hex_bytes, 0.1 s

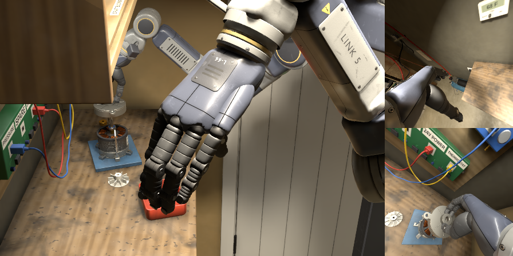R -229 634 1321, 1 100 0, -100 1 2, 23, tips 15 27 124, 24 66 125, 6 66 125, -10 42 56, -22 42 51. L -6 325 497, -8 100 6, 66 1 75, 96, tips 15 12 123, 21 -106 124, 4 -106 125, -13 -107 122, -28 -104 102. Base. Camera 1678, 0 48 88, 100 0 0

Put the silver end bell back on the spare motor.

7F480A83D8048007C7E99800800800800800800800800800800800800800800800800800800800800800000800800800800800800800800800800800800800800800800800800
